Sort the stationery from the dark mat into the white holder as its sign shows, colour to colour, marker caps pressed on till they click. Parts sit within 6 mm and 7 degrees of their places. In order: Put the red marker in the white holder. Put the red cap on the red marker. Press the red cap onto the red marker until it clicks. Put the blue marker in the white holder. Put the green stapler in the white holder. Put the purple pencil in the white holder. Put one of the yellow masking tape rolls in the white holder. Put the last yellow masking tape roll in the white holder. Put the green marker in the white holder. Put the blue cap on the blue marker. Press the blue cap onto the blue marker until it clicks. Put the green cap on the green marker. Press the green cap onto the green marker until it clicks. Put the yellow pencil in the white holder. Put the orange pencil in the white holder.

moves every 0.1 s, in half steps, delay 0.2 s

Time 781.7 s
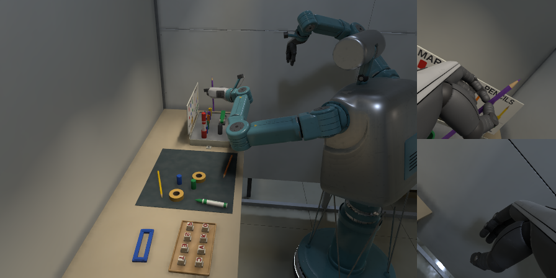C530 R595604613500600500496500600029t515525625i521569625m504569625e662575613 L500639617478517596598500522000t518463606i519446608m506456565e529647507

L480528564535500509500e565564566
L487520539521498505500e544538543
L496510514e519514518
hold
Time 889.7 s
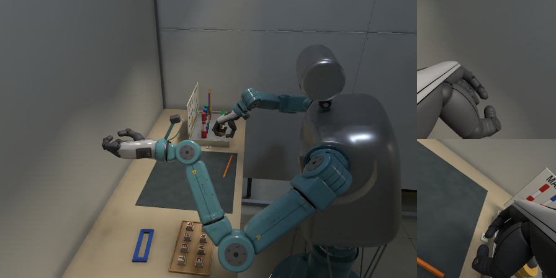C530 R514675546497600498404498527007t518532606i518563608m506544574e588653590 L431605436426494567567498574007t518469606i518437608m506456574e515662386

R507536386502500496500
R505540401500500497500
R504532432e464524457
R502516469
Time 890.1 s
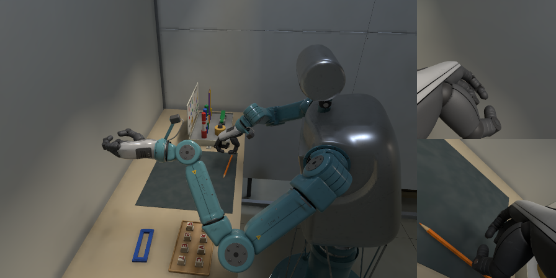C530 R516682523500600501403499526007t518532606i518563608m506544574e572663576 L431605436426494567567498574007t518469606i518437608m506456574e515662386

hold
hold
R501500501
hold
R500510500
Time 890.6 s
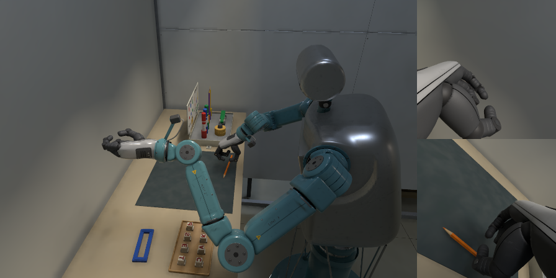C530 R516684519500600501403500526007t518532606i518563608m506544574e570664574 L431605436426494567568499574007t518469606i518437608m506456574e515662386

R500526500
R500538500499500499500
R500540500
R500536500
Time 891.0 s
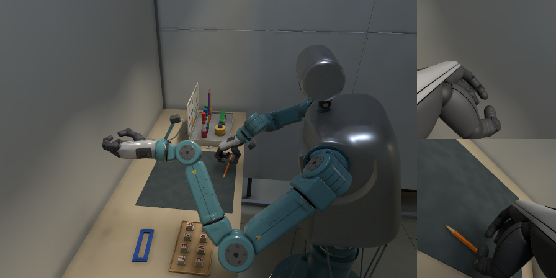C530 R516690519500600500403500526007t518532606i518563608m506544574e572665574 L431605436426494567568499574007t518469606i518437608m506456574e515662386

R500528500
R500520500
R500516500
R500510500
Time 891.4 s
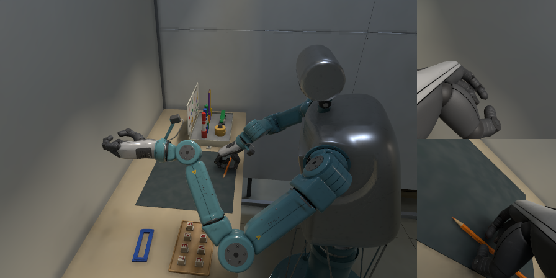C530 R516695519500600500403500526007t518532606i518563608m506544574e575668574 L431605436426494567568499574007t518469606i518437608m506456574e515662386

hold
R500504500
Ri499500501
hold
Rt500502500i500499501
Rt500505500i500496501
hold
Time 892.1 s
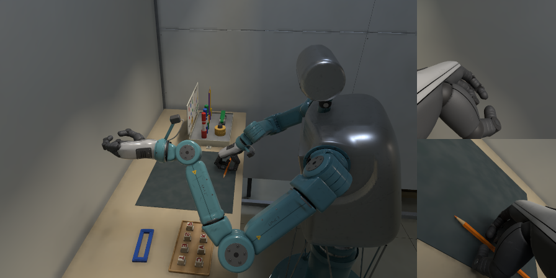C530 R516696519500600500403500526006t518532606i518562607m506544574e576668574 L431605436426494567568498574007t518469606i518437608m506456574e515662386

Ri501496501
Ri501495500
Rt500501500
Rt500501500i500495500
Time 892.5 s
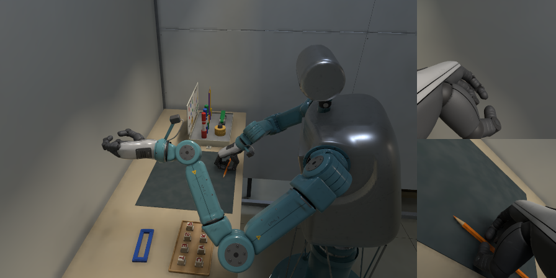C530 R516695519500600500403500526000t518536606i519559608m506544574e576668574 L431605436426494567568498574007t518469606i518437608m506456574e515662386

Rt500502500i500495500
Rt500502500
Rt500499500i500499500
Rt500501498i500498498m500500498
Rm500500497
Rt500503499i500496499m500500497
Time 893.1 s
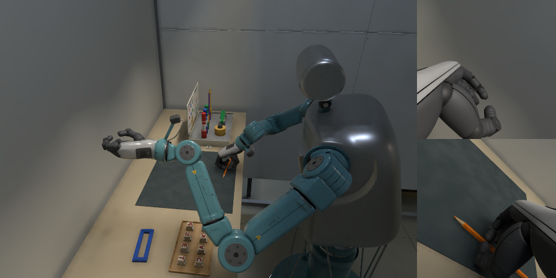C530 R516695519500600500403500526000t518537606i519556607m507544573e576668574 L431605436426494567568498574007t518469606i518437608m506456574e515662386

Rm500500497
Rm500500497
Rm500500497
Rm500500497
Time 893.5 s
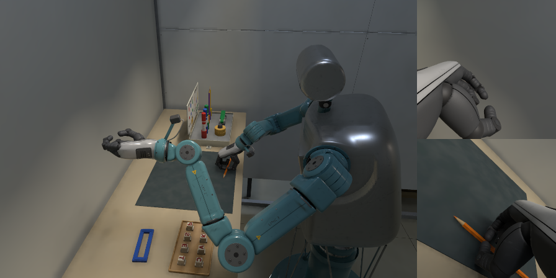C530 R516695519500600500403500526000t518538606i519555607m507544569e576668574 L431605436426494567568499574007t518469606i518437608m506456574e515662386

Rm500500497
R503502500
R503494500
R503484500500502500500
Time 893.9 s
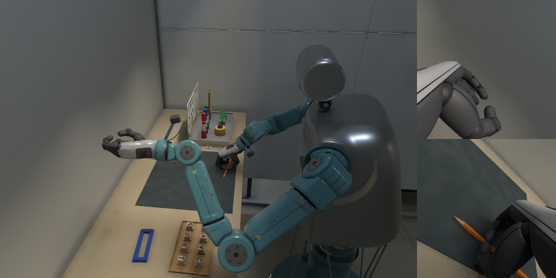C530 R516695519500600500403500526000t518538606i519555607m507544566e576668574 L431605436426494567568499574007t518469606i518437608m506456574e515662386

R500474500499502501500
R500468506493506501500
R498460515486514505500
R498452531480522507500e517484525
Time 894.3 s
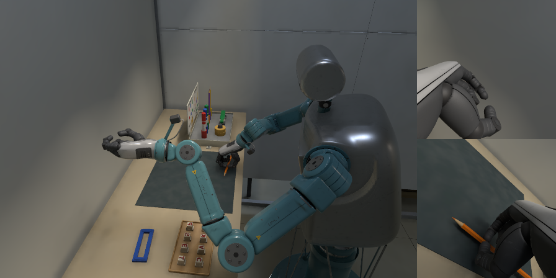C530 R516691520500600498404500528000t517537606i519555608m507544565e575667574 L431605436426494567568498574007t518469606i518437608m506456574e515662386

R496444547474528510500
R495436563468534515500
R494432578465540521500
R494432586463542525500
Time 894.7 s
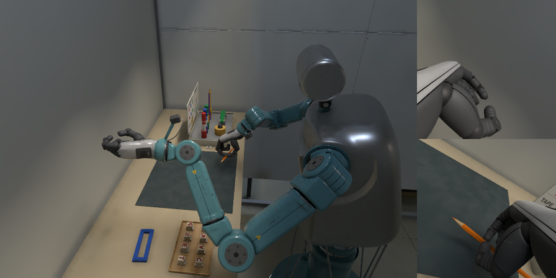C530 R515679528490597480411500546000t517537606i519555608m507544565e581664581 L431605436426494567568499574007t518469606i518437608m506456574e515662386

R494436592464544529500
R494440595467544532500
R492444596471544534500
R491448597473544535500e573482518
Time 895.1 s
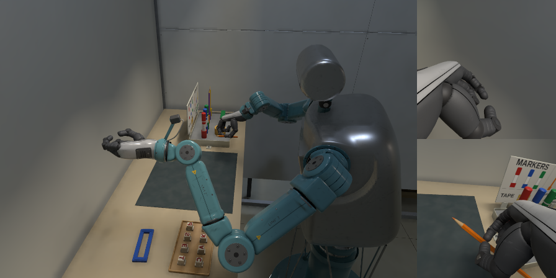C530 R512665547462585463430500572000t517537606i519555608m507544565e597660589 L431605436426494567568499574007t518469606i518437608m506456574e515662386

R491452597475544538500
R489456599479544540500
R488462597484544542500
R485466597486544545500
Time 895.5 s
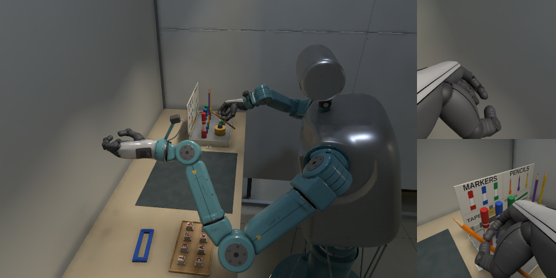C530 R509653567430563466456500590000t517537606i519555608m507544565e611658591 L431605436426494567568499574007t518469606i518437608m506456574e515662386

R483470598489544545500
R481476601492544545500e489558458
R478480601496544547500e474562453
R475488601500546545500e458564444
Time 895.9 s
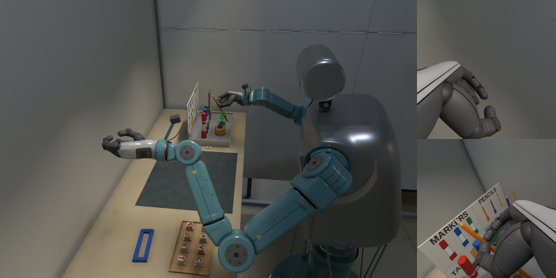C530 R504645589407534487486500599000t517537606i519555608m507544565e613668585 L431605436426494567568499574007t518469606i518437608m506456574e515662386

R471494599503546545500e438564434
R466500587506542543500e424556431
R461510570508536536500e417544432
R464512543507524523500
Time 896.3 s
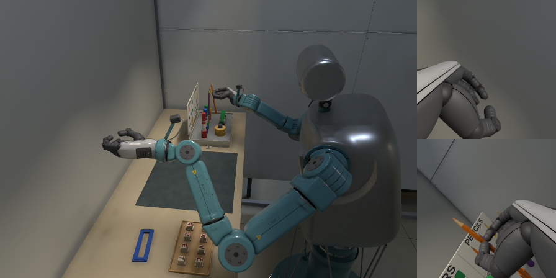C530 R498642611402502518518500598000t517537606i519555608m507544565e602680573 L431605436426494567567498574007t518469606i518437608m506456574e515662386

R478506514505512512500
R493500501501504504500
hold
Rt501503499i501496498m500501499
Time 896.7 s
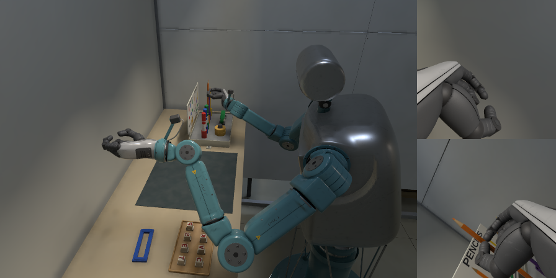C530 R494643617405491529529499596000t517537606i519555608m507544565e594683566 L431605436426494567568498574007t518469606i518437608m506456574e515662386

R499502499
R497508497499500499500
R497514497497500497500
R500518497496500496500
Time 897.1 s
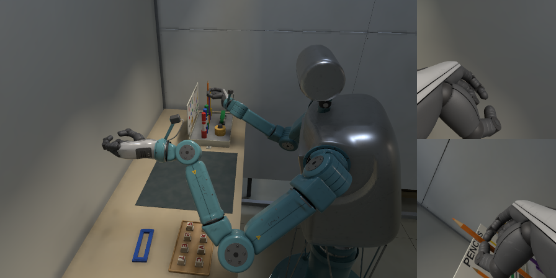C530 R494644617405491529529499596000t518537606i519554608m507545565e593684565 L431605436426494567568499574007t518469606i518437608m506456574e515662386

R501518499
R500516500
R500514500
R500510500
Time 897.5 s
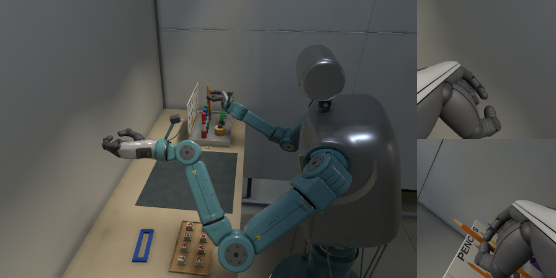C530 R494648617405493529529501596000t518537606i519554608m507545565e594684564 L431605436426494567568499574007t518469606i518437608m506456574e515662386

R500504500
hold
hold
R500488500
R500476500
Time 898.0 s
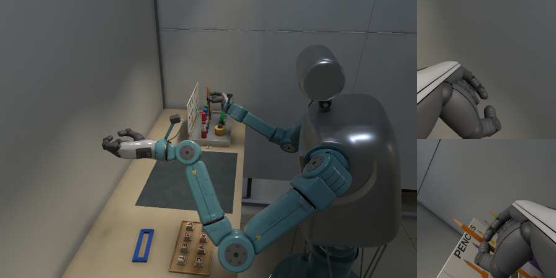C530 R494649617405493529529500596000t518537606i519554608m507545565e594685564 L431605436426494567568499574007t518469606i518437608m506456574e515662386

R501470501e498488518
R501474501
R500484500
hold
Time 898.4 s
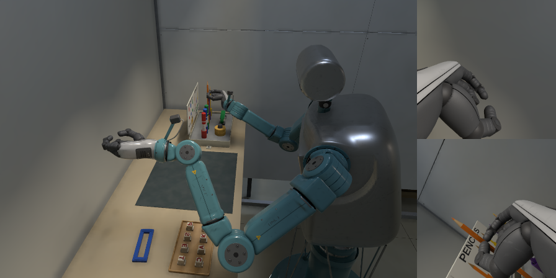C530 R494644617405493529529500596000t518537606i519554608m507545565e593683566 L431605436426494567568498574007t518469606i518437608m506456574e515662386

R500498500
hold
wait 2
R501518501503500500500
R501534501504500502500
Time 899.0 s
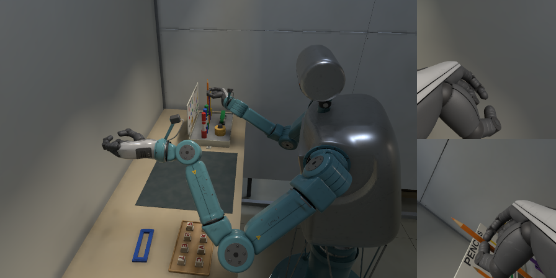C530 R494643617405493529529501596000t518537606i519554608m507545565e593683567 L431605436426494567568499574007t518469606i518437608m506456574e515662386

R500532500
R500520500
hold
hold
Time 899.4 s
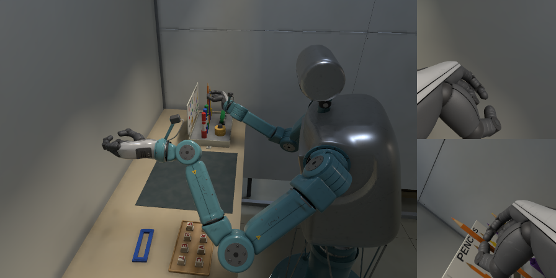C530 R494648617405492529529499596000t518537606i519554608m507545565e595685564 L431605436426494567568498574007t518469606i518437608m506456574e515662386

R500500500
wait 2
R500504500
R499510499
R499516499
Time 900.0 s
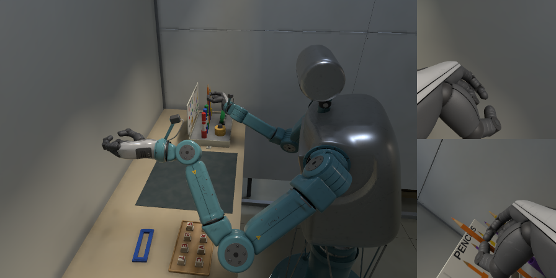C530 R494649617405492529529499596000t518537606i519554608m507545565e595685564 L431605436426494567568499574007t518469606i518437608m506456574e515662386

R500524500
R500534500e510506491
R500542500e509508486
R500542500e503514473
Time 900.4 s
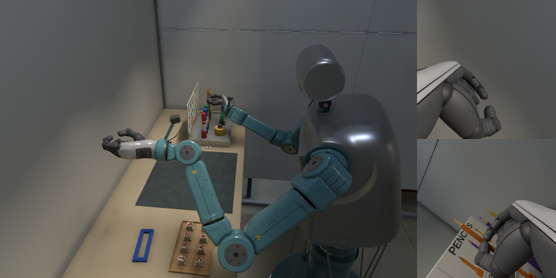C530 R494654617405492529529499596000t518537606i519554608m507545565e596686562 L431605436426494567568499574007t518469606i518437608m506456574e515662386

R500536500e495518464
R500520500e496512474
R500508500
R500502500
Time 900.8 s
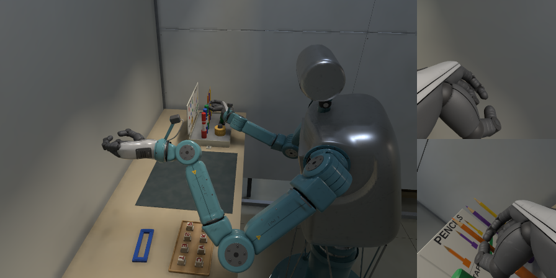C530 R494661617405492529529499596000t518537606i519554608m507545565e596689556 L431605436426494567568498574007t518469606i518437608m506456574e515662386

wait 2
Rt500502499i500498499
R503502500t499500500i500499500
Rt500499500i500501500
R504500499t500498500i500502500
R509496498t500497500i500503500
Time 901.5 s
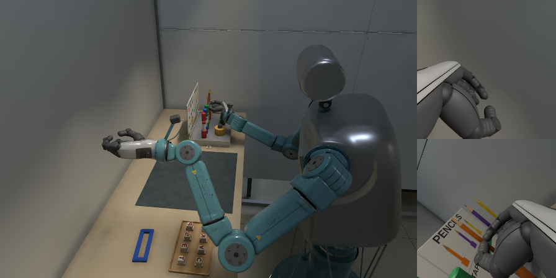C530 R494661617405492529529499596000t518537606i519555608m507545565e596689556 L431605436426494567568498574007t518469606i518437608m506456574e515662386

R516494494t500495500i499506500m500499502
R530490489i499506500m500499505
R546484485m500499507
R565468482m500500506e561502507
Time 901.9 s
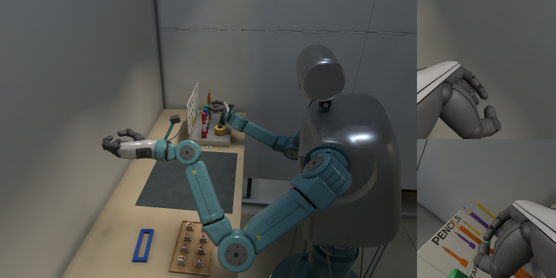C530 R497661616405492529529499596004t518533606i518559608m507544566e599690555 L431605436426494567568498574007t518469606i518437608m506456574e515662386

R576456477m500500504e572498514
R576452474m499500503e569494514
R566456478e556494509
R539472486e534494505
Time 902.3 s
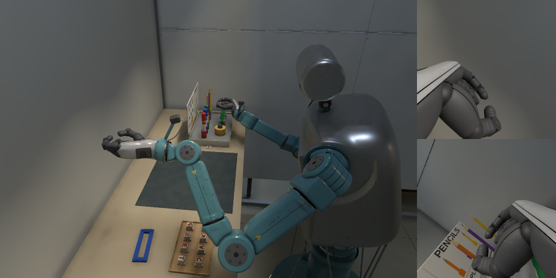C530 R513652611405492529529499596006t518532606i518562608m506544573e613690558 L431605436426494567568499574007t518469606i518437608m506456574e515662386

Re511498501
hold
R499500501
hold
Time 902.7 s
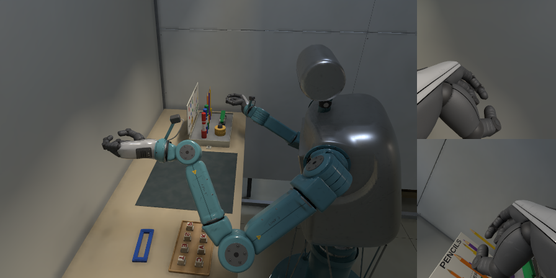C530 R518649610405492529529499596006t518532606i518562608m506544574e617689558 L431605436426494567568499574007t518469606i518437608m506456574e515662386

hold
hold
R501500501
hold
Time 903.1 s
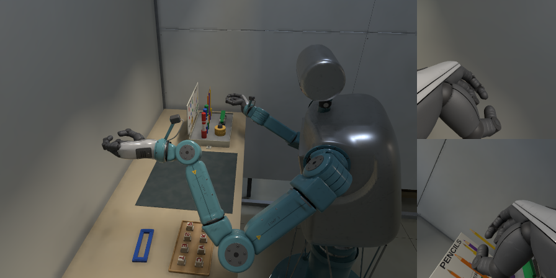C530 R518649610405492529529499596006t518532606i518562608m506544574e617689558 L431605436426494567568498574007t518469606i518437608m506456574e515662386

hold
hold
hold
hold
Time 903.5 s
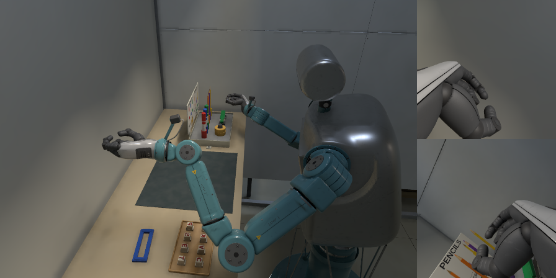C530 R518649610405492529529499596006t518532606i518562608m506544574e617689558 L431605436426494567568499574007t518469606i518437608m506456574e515662386

hold
hold
hold
hold
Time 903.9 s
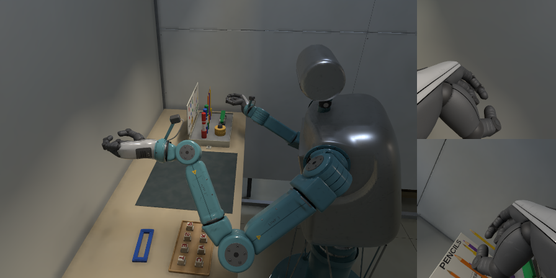C530 R518649610405492529529499596006t518532606i518562608m506544574e617689558 L431605436426494567568498574007t518469606i518437608m506456574e515662386

hold
hold
hold
hold
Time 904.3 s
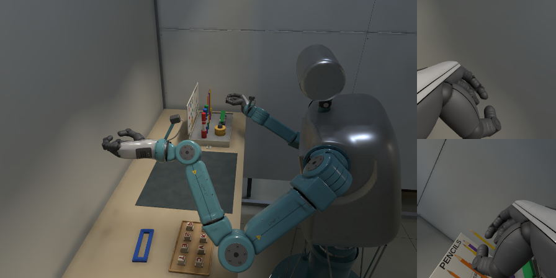C530 R518649610405492529529499596006t518532606i518562608m506544574e617689558 L431605436426494567568498574007t518469606i518437608m506456574e515662386

hold
hold
hold
hold
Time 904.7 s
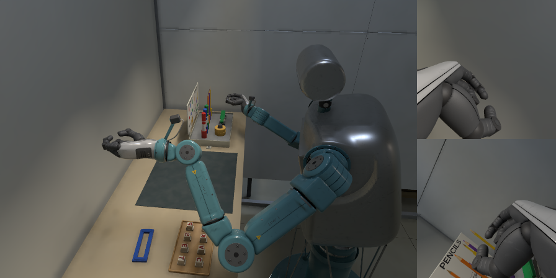C530 R518649610405492529529499596006t518532606i518562608m506544574e617689558 L431605436426494567568499574007t518469606i518437608m506456574e515662386

hold
hold
hold
hold
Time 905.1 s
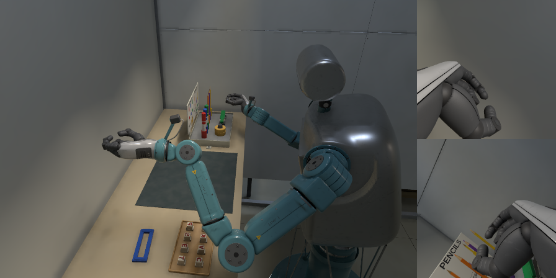C530 R518649610405492529529499596006t518532606i518562608m506544574e617689558 L431605436426494567568499574007t518469606i518437608m506456574e515662386

done
